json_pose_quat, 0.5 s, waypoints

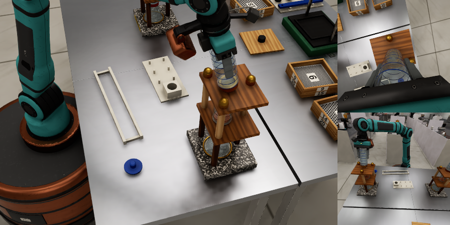R 394 -654 386, 25 -10 -96, -37 -93 0, 58. Base. Camera -143 -1150 1008, 39 54 -75, 81 -59 0
{"arm": {"position": [0.394, -0.654, 0.386], "rotation": [0.027, 0.974, -0.184, 0.131], "gripper": 0.058}, "base": [0.000, 0.000, 0.000]}

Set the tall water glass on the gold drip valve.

{"arm": {"position": [0.410, -0.659, 0.394], "rotation": [0.001, 0.983, -0.185, 0.007], "gripper": 0.046}}
